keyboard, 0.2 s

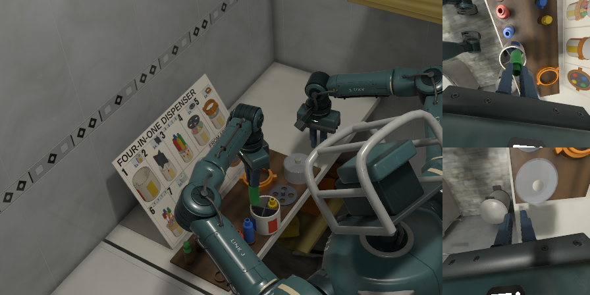R 153 1334 1416, 0 100 0, -89 1 45, 16. L -36 1255 1215, 0 100 -1, -45 1 89, 14. Base. Camera 1450, -6 68 73, 100 9 0

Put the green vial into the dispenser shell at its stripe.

L> d12 f7 w20 x3
